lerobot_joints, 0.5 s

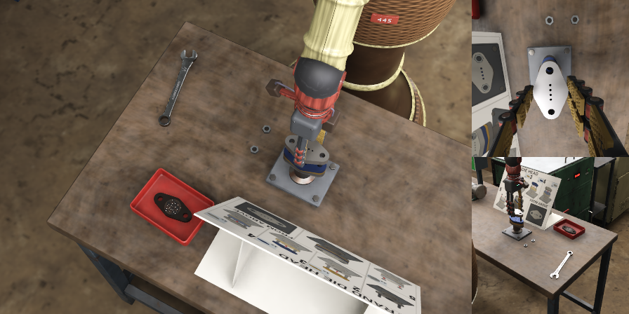R joints 15 21 43 87 0 28 -85, 550 -138 146, 0 0 -100, -94 34 0, 53. Torso joints 371. Camera 1139 -167 1356, -41 -8 -91, -15 99 -2
{"j1.pos": 15.0, "j2.pos": 21.2, "j3.pos": 43.2, "j4.pos": 87.2, "j5.pos": 0.3, "j6.pos": 28.3, "j7.pos": -85.4, "grip.pos": 40, "t1.pos": 370.9}

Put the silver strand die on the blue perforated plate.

{"j1.pos": 15.0, "j2.pos": 24.0, "j3.pos": 44.2, "j4.pos": 85.8, "j5.pos": 0.3, "j6.pos": 26.0, "j7.pos": -85.4, "grip.pos": 31, "t1.pos": 370.9}
